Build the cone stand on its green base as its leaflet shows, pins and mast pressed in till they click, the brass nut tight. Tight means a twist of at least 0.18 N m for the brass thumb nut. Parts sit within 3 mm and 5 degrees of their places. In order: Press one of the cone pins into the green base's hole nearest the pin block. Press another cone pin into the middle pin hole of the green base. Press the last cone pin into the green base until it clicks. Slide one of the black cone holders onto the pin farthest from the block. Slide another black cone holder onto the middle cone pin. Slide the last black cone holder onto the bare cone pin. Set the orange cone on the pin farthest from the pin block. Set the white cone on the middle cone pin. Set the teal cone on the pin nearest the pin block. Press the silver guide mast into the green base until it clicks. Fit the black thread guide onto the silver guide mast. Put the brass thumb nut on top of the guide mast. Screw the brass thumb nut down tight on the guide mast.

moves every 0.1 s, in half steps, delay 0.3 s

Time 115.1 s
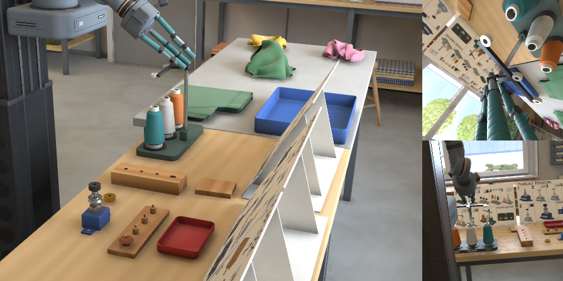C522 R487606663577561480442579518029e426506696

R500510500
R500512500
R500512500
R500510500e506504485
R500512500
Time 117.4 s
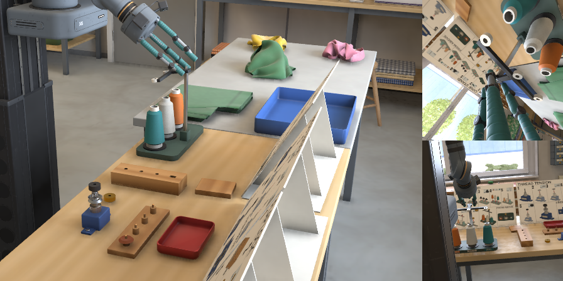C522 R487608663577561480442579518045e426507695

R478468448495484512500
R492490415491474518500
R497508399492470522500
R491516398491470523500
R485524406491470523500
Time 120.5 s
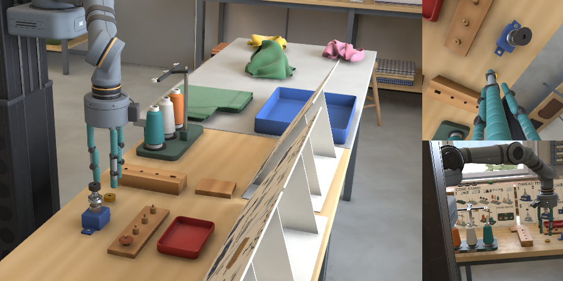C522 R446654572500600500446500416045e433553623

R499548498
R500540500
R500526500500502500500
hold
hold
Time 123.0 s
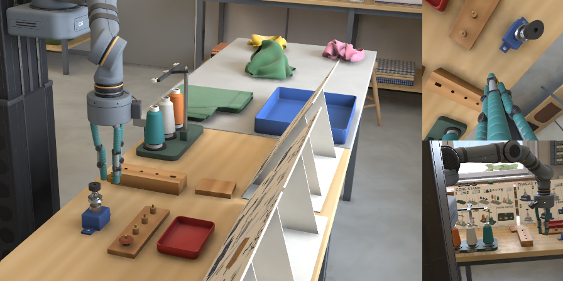C522 R448650579501600499457500410025e436546629

R521434576503462503500
R520434577504462502500
R520432577504462502500
R520432577504462502500
R521434576501462502500
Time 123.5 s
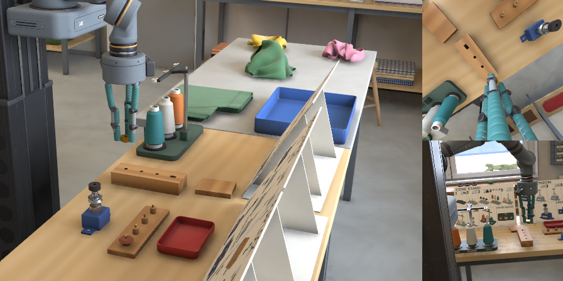C522 R454632599501600499490499400025e441524646

R521434576501462502500
R521434576501462502500
R523434577503462500500
R524438576504464502500
R529444575503462503500
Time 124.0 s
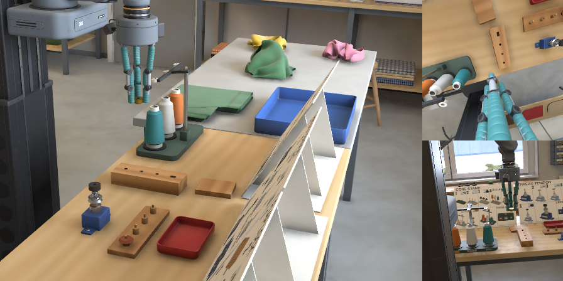C522 R459616617501600499521499402025e442509661

R534452576501462502500
R543460576503462500500
R548468577503462500500e514486561
R555478576501462502500
R557486575500464500500
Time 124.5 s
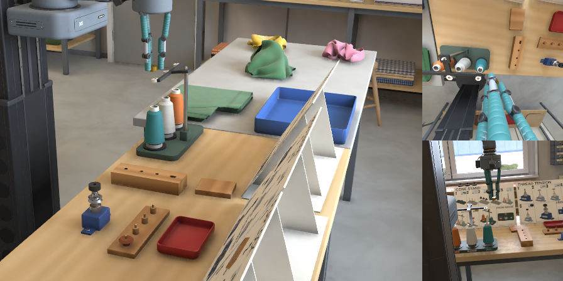C522 R468600640500600499556499417025e444495684

R560492572500466500500
R557496562502468499500
R543500545502476499500
R526500528502486499500
R511500514
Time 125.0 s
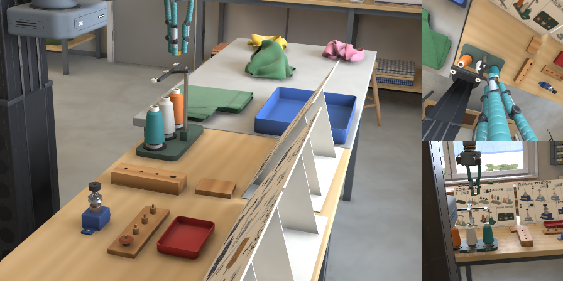C522 R483597659500600500580500440025e449494697

hold
hold
hold
hold
hold
hold
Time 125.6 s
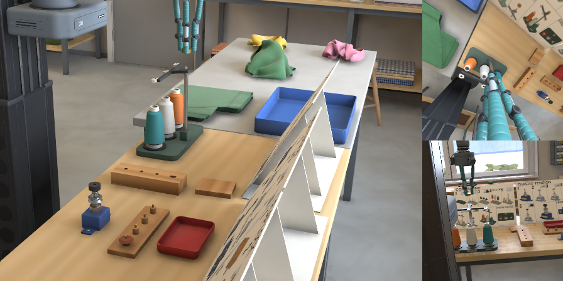C522 R487597662500600500583500445025e451494699

R499508498
R500518497498500501500
R500526497
R499528498
R499526498
R500520500
R500512500
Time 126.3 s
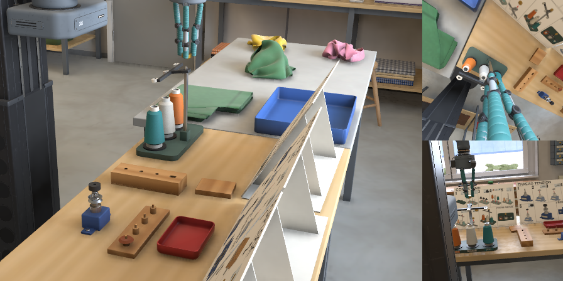C522 R487601662499600500583500445025e452495698

hold
hold
hold
R498500501
R498502501
R500506500
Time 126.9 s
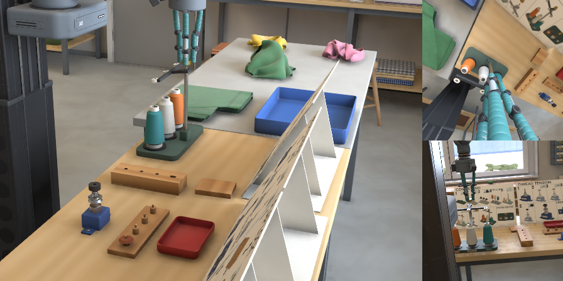C522 R487605662500600500584500445025e453497696

R500508500
R500510500
R500510500
R500500500
hold
hold
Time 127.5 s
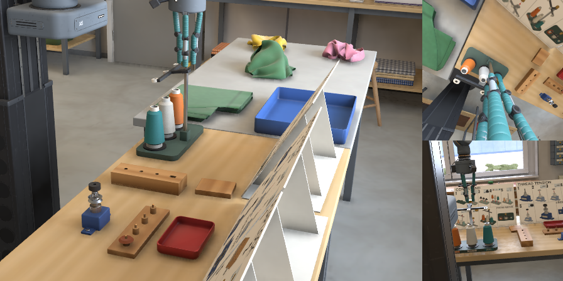C522 R487606662500600500583500445025e454497696

hold
hold
hold
hold
hold
R503500497
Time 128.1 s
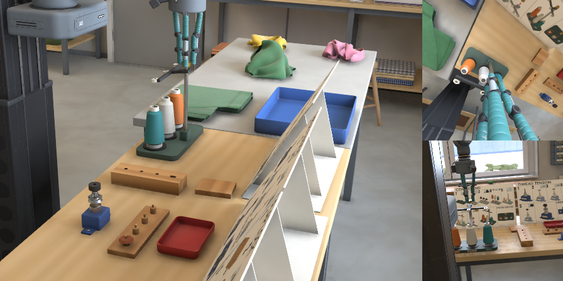C522 R487606662500600500583500445025e454497696

R502502499500500503500
R500502500
R498502501
R497502503
R496502501
R496502498
R497502497500500500500
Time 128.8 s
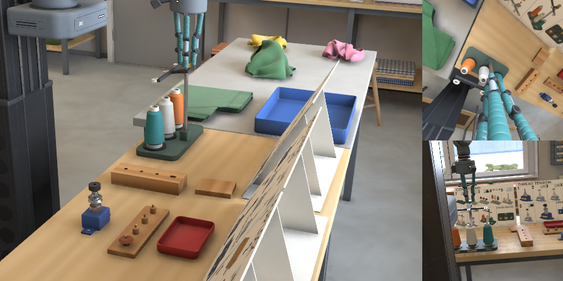C522 R487607662498600500584501445025e454498696

R496502495
R499502496
R501502494
R499502496
R499500498
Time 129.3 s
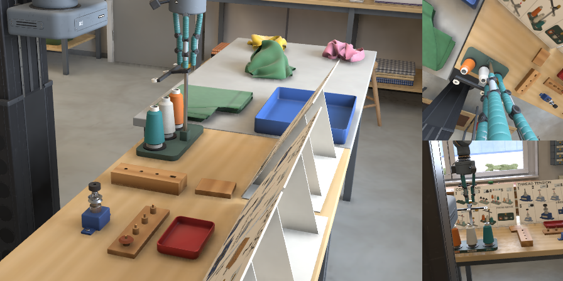C522 R487607662499600500584500445025e454498696

hold
hold
R497502497
R497504497
R497508497
